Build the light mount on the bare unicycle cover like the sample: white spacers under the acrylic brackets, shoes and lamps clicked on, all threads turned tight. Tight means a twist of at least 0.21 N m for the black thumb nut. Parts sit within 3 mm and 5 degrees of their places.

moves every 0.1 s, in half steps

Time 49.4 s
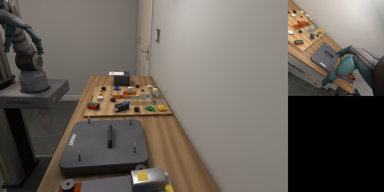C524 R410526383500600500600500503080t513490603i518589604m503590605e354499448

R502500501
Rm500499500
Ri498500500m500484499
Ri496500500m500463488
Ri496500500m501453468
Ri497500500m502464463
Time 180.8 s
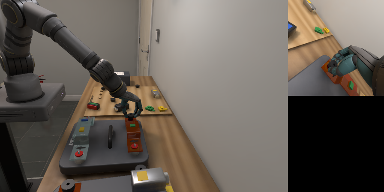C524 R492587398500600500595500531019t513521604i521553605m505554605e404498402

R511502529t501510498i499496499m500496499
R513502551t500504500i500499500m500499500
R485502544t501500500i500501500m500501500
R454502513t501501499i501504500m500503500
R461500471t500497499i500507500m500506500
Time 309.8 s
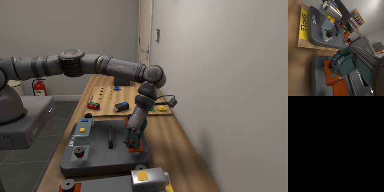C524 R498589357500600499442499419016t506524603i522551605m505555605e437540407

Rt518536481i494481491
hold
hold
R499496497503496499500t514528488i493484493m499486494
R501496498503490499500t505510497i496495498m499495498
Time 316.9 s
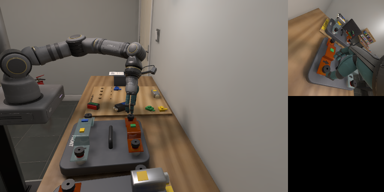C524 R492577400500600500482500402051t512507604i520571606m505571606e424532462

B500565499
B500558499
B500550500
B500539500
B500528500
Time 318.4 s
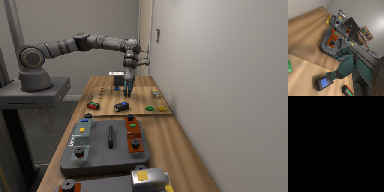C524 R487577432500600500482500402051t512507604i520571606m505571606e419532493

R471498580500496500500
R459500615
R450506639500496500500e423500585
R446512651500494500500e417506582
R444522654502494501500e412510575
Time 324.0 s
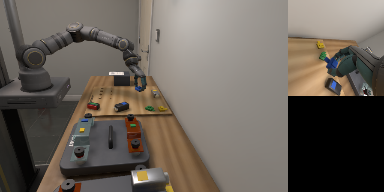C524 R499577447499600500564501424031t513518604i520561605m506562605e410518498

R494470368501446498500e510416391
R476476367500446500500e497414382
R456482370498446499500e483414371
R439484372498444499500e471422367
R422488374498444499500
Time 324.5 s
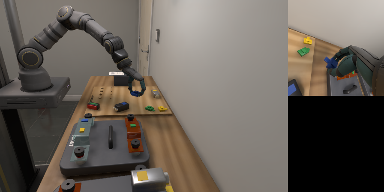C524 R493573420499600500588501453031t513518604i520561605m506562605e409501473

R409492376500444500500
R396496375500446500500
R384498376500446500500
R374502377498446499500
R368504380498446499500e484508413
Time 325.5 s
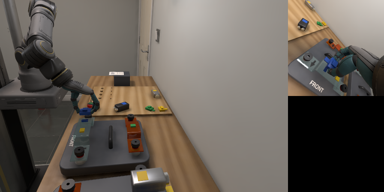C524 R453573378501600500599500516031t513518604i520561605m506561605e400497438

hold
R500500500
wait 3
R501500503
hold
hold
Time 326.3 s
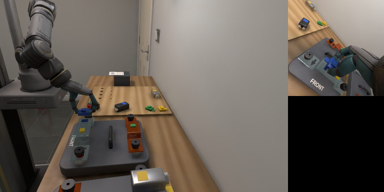C524 R453573378500600500599500516031t513518604i520561605m506561605e400497438

R502500501
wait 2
R500514500500496500500
R500528500
R500536500
R500534500500498500500
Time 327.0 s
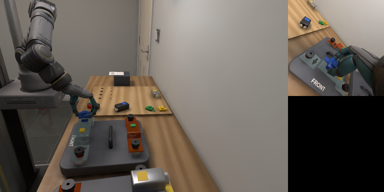C524 R453577378500600500598500517031t513518604i520561605m506561605e401498437

R500526500
R500520500
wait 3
Rt501512498i500494499m499495499
Rt500504500i500498500m500498500
Rt500499500i500501500m500501500
Rt500499500i500501500
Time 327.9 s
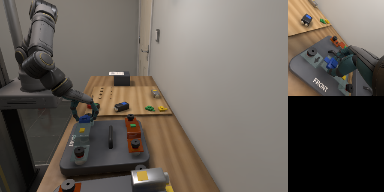C524 R453580378500600500598500518034t513516605i520562605m505562605e402499436

Rt500498500i500502500m500502500
Rt500498500i500502500m500503500
Rt500495500i500505500m500505500
Ri500504500m500504500
Rt500497500m500502500
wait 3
R500494500
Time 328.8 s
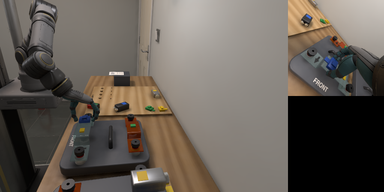C524 R453581378500600500598500518044t513511605i520567605m505567605e402499436

R500476500
R496460500
R474462497
R451478493
R452496492
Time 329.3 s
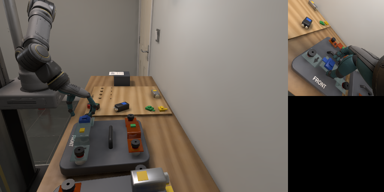C524 R449575377500600500598500518044t513511605i520567605m505567605e399497437

R471506495
R492514498
R500518500
R500522500
R500526500
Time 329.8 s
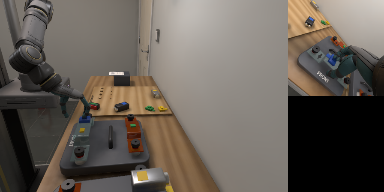C524 R446576376501600500598499518044t513511605i520567605m505567605e398496436

R500530500
R502534501m500501501
Ri500501501
hold
Rm500502502
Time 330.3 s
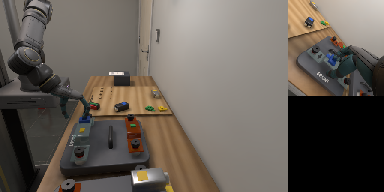C524 R446577377504600500598496518043t513511605i520567605m505566604e398496435

Ri500502501
hold
Rm500503502
R500520500t500501500i500502502
R500502500
R509482508500498509500i500502502m501503503
R525464521501492507500
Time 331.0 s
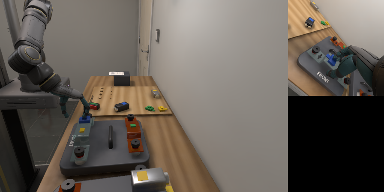C524 R446576377502600500598499518044t513511605i520568607m505569607e398496436

R552462547500484504500i500501500e507490532
R579482576499474502500i500499499m500499499
R602510601499468502500m499498498
R616526613499464502500
R620532617500462500500m500499499
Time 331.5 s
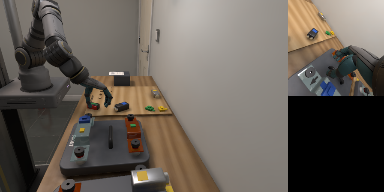C524 R464575394500600499593500537043t513512605i520567606m505567606e402496442

R622530618500462500500
R620532617500462500500
R620534617500462500500
R619540619501462498500
R620546617501462498500e567576519
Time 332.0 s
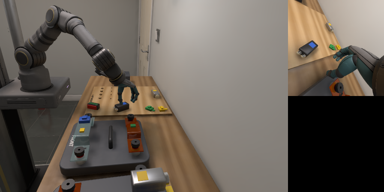C524 R489582419500600500579501561043t513512605i520567606m506567605e412504446

R620548617501462498500
R619550615500462500500
R604550604501466498500
R580550582501472498500
R551540552501482498500
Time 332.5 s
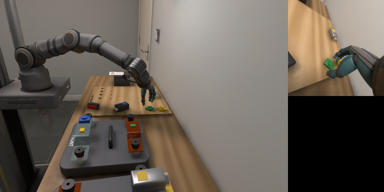C524 R510592440499600500562501579043t513512605i520567606m506567605e426526448

R528524525
R511510509
hold
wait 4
R499498497
hold
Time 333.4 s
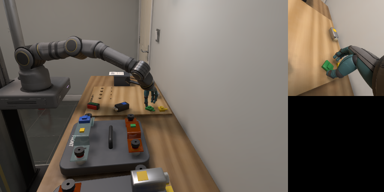C524 R512594442500600500560500580043t513512605i520567606m506567605e428533447

hold
R500514500t500501500i500499500m500499500
R502528501500502500500t501514498i500493499m500493499
R502536501t500502500i500497500m500498500
R500532500t500512498i500493499m500494499
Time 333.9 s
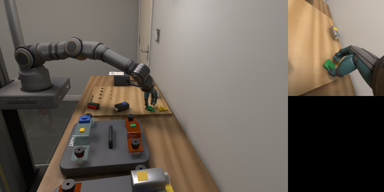C524 R513598442500600500560500580032t513519604i520563605m506563605e428534447

R498520499t499497500i501500500m500500501
hold
Ri500502500m500502500
R500500500
hold
hold
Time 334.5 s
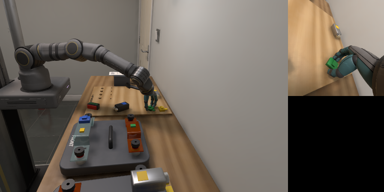C524 R512600442500600500560500580034t512516604i520563605m506564605e428535446

R500502500t500504500i500496500m500495500
R500504500
Rt500504500i500496500
Rt500503500i500496500m500495500
Rt500503500i500496500
Rt500498500i500498500m500501500
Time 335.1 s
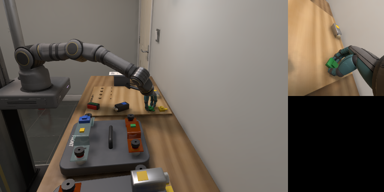C524 R512601442500600500560500580025t512519604i520558605m506557605e428536446

Rt501505499m500499499
Rt501511498i499497499m500496498
R500494500t502516497i499495499m499493498
R499482497500502500500t501514497i499494498
R495458484500516500500i499492498m499492498
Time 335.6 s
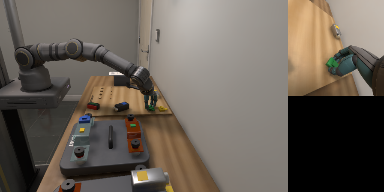C524 R512600442500600500561500579023t513522604i520558605m505557605e428535446

R489440462500536500500
R480436429500572500500t501514496e468392528
R472444399500604500500e460388535
R465450375500628500500e458398543
R462452364500638500500e463424546
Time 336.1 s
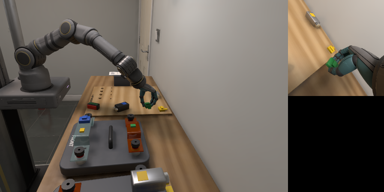C524 R508588425500600500595500530023t513521604i520557605m505557605e422516451

R461450361500642500500e477454554
R461452361499644502500e495490562
R462456359497644501500e518528563
R463462360497644501500e536566550
R465468361496642500500e548596520
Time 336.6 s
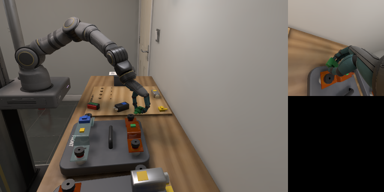C524 R499579395499600502575502434023t513521604i520557605m505557605e422514462

R468474370496636500500e548608479
R473482393496614500500e536594452
R478492421497584501500e523570438
R486498455497550501500t500514496
hold
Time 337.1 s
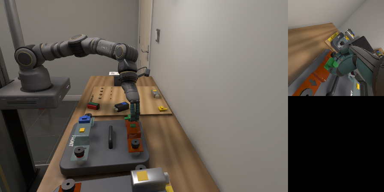C524 R495576377500600500518500402023t512521604i520557605m505557605e428531455

R498500495
hold
hold
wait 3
R499500502
hold
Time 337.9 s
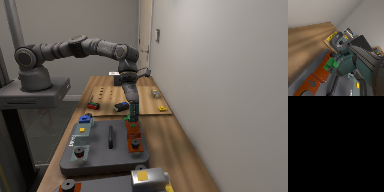C524 R494576377500600500516500401023t512521604i520557605m505557605e428532454

hold
hold
hold
R502514501501498503500
R503528502503498504500
R503536502
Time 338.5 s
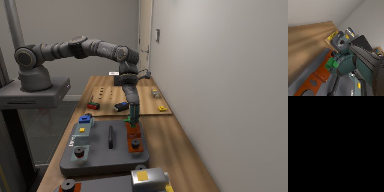C524 R495579377498600500517501401023t512521604i520557605m505557605e429533454

R502532501
R500524500
R500518500
R500512500
hold
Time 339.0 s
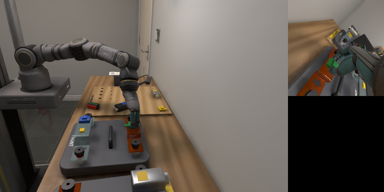C524 R495584377498600501517501401023t512521604i520557605m505557605e429535454

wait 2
Rt500507499i500497500m500496499
Rt501500500i500499500m500499500
Rt500499500i500501500m500501500
Rt500499500i500502500m500502500
Rt500498500i500503500m500503500
Rt500498500i500503500m500503500
Rt500496500i500504500m500504500
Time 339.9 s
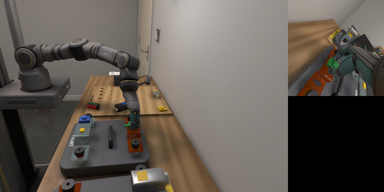C524 R495584377498600501517501401030t512518604i520561605m505561605e429535454

Rt501497500
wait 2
R500498500
R500496500
R500484500
R498464499
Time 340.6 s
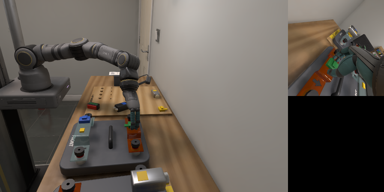C524 R495583377498600501517501401035t513516604i520563605m505563605e429535454

R498458512
R494470536499500497500
R492488546
R494502536
R496508516
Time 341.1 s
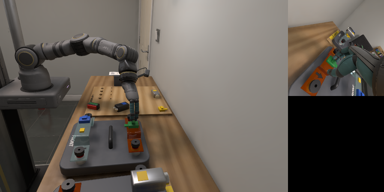C524 R494578383500600500517500402035t513516604i520563605m505563605e428531461

R498516503500500500500
R500520500
R500524500
R500528500
R500532500m501501500
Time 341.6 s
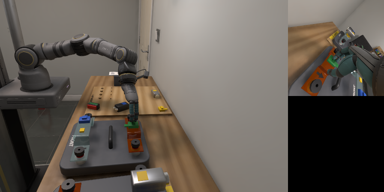C524 R494580383501600499517498402034t513516604i520562605m505562605e429531462

R500534500i501502501m501502501
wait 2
Rm500503502
Ri500503501
Rm500504502
R502528501t500497500i500506501m500507502
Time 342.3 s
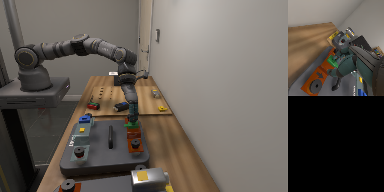C524 R494580383501600497517497402034t513515604i520562605m505562604e429532462

R502512501t500492500i500513501m500513502
R503492504i500514501m500515502
R512472516507500499500i500514501m501515501
R525460537505500496500i501511500m501513501e495488513
R544476577504498489500i500499500m500502500e497496537
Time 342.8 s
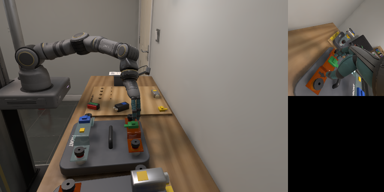C524 R496576387502600500517500402058t512508604i520578606m506579606e428530463

R561508612504498484500i500494500m500495500e498514556
R575534636505498480500m500493499
R580544643504498477500m500495499
R583546647504498477500
R583548647505498478500
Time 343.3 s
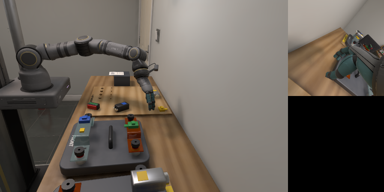C524 R512582415516599503519499402052t512507604i520572606m506572605e427534475

R581550646505498478500
R578552640505498478500
R565552614504498481500
R547550584503498486500
R526534547
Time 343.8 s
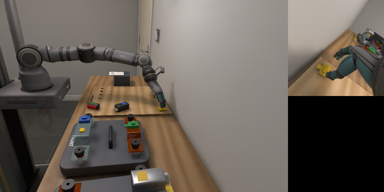C524 R525592439528596505520500402052t512507604i520572606m506572605e428544478

R511518522
hold
R500500500
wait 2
R501514498501500498500t500504500i500497499m500495500
R501528498
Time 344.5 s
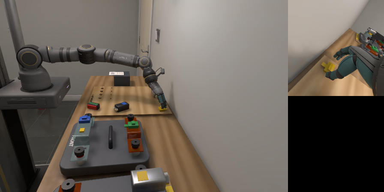C524 R527595442530595506520500402050t513508604i520571606m506571605e428545478

R501536498t500501500i500500499m500499500
R501532498t501513499i500495500m500495499
R501520498t500501500i500498500m500499500
Rt501511499i500493500m500494499
Rt500496500i500501500m500501500
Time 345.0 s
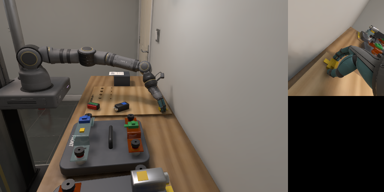C524 R527600441531595506520500402037t513516604i520566605m506566605e428548477

hold
Rt499494501m500503501
hold
Rt500505500i500495500m500496500
R500504500i500495500
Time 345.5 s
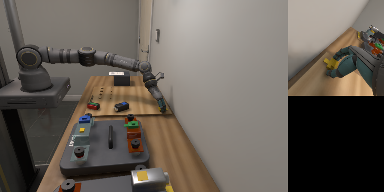C524 R527600441531595506520500402039t513514605i520565605m506565605e428548477

Rm500495500
Rt500505500i500496500m500495500
Rt500499500i500501500
R500504500t500499500m499500500
Rt500506499i500498500m499498500
Rt501513497i499494499m499496499
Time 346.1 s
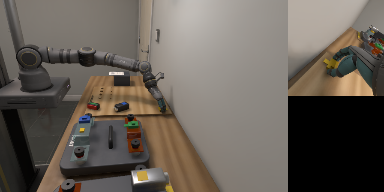C524 R527600441531595506520500402034t513516605i520563605m506563605e428548477

R500500500t501516496i499492499m499493498
R500494500t501514497
R491478491502506501500i500492499m500492498
R479454477500514500500t500511498i500493499m500493499
R454440451500528500500t500508498i500494499m500495499e489472533
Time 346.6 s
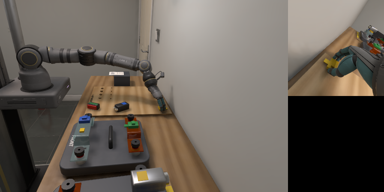C524 R526598440531595506517500402031t513518604i520562605m506562605e428547478

R426438424500546500500t500509498i499495499
R404442401500560500500
R391444388500570500500t501511498i499495499m500494498
R387444382500572500500t501513497i500494499
R384446380499574502500t501515497i500493499m500493498
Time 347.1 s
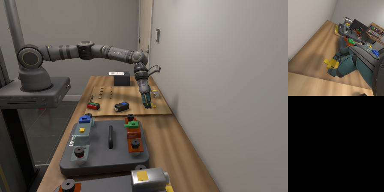C524 R508586421531595494478501402031t513518604i520562605m506562605e426540483

R385450378499574502500
R385456378499574502500e512490458
R386462379499574502500t501514497i499493499e514496446
R386468379499574502500e517500432
R386472379501574503500e517500416
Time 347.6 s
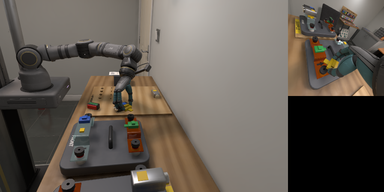C524 R484577396523595479432500427031t513518604i520562605m506562605e428538475

R387472378499572502500t501512498i499494499m499494499
R389478378500572500500t501509498i499496499m499495499
R390486381500570500500
R403494395500564500500
R422502418500550500500i500495499
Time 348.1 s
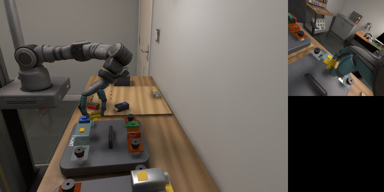C524 R463573373511595471406500465032t513518604i519562605m505562605e429537453

R450504447499532502500
hold
R491500491
R498500499500502500500
hold
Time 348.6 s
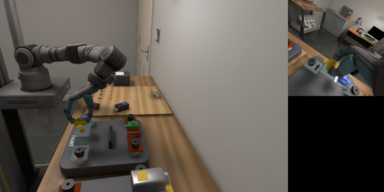C524 R455573364505595469401500483032t513517604i520562605m505562605e428538445

hold
R503514499500498504500
R504526497500496509500
R504534497
R503530499499498506500
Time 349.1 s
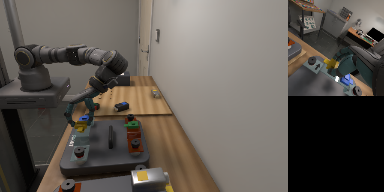C524 R455577363502595469402496483032t513517604i520562605m505562605e428540444

R500524500
R500518500
R500510500
hold
R500502500
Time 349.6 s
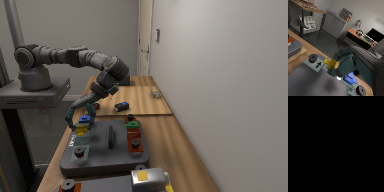C524 R455580363501595469402495482032t513517604i520562605m505562605e428541444

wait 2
Rt500505500i500498500m500498500
Rt499500500i500499500m500499500
Rt500499500i500501500m500501500
Rt500498500i500502500m500502500
Rt500498500i500503500m500503500
Rt500497500i500503500m500503500
Rt500497500i500503500m500503500
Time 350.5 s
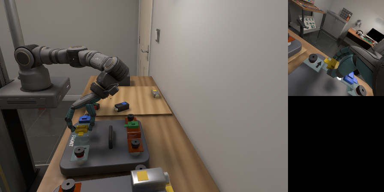C524 R455581363501595469402495482038t513514604i520565605m505565605e428542444

Rt500497500m500503500
hold
Ri500501500
R500498500
R500496500
R500486500
R500468500
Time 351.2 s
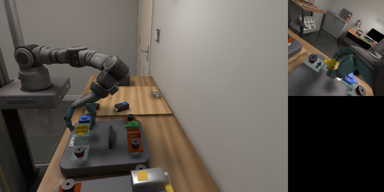C524 R455580363501595469402495482043t513511604i520567605m505568605e428541444

R514462503
R542472507
R551488510
R539502508
R518510505
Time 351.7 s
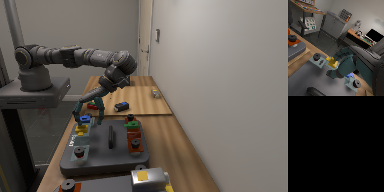C524 R462576365501595469402495482043t513511604i520567605m505568605e425540435

R505516503
R502520501
R500524500
R503528499
R503532499
